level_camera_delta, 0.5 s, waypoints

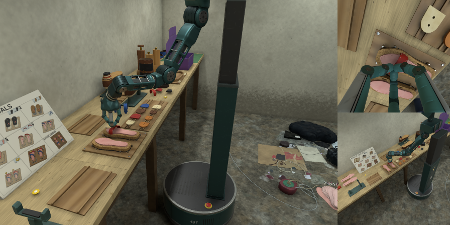R -295 596 1081, 0 100 0, 94 0 -34, 0, tips 0 -9 149, 7 4 148, -6 4 148. Base. Camera 1465, 0 44 90, 100 0 0

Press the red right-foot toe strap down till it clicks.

R502520501500500500525t500494503i513508508m486508508
